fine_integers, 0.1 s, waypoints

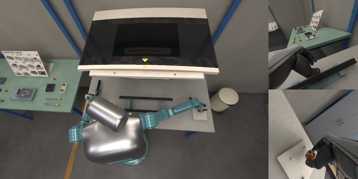R 140 -773 58, -22 -4 -98, -2 -100 5, 18, tips 15 22 124, 15 67 125, 6 44 67. L 483 245 130, 52 -12 -85, -24 -97 -1, 23, tips 15 -28 124, 22 -66 125, 4 -65 126. Base. Camera -134 -179 1336, 44 0 -90, -17 -98 -8
14027,-77298,5792,30767,-389,-3375,1793,1545,2239,12401,1532,6707,12531,621,4355,6691,48330,24469,13023,29429,-3636,8474,2308,1522,-2763,12426,2153,-6601,12498,382,-6539,12551,0,0,0

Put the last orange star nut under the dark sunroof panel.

14054,-77127,5936,30498,-45,-5858,220,1502,2691,12356,1571,6306,12448,614,4354,6733,48323,24464,12960,29426,-3637,8477,2235,1479,-2911,12328,2156,-6606,12496,325,-6468,12640,-3,21,8
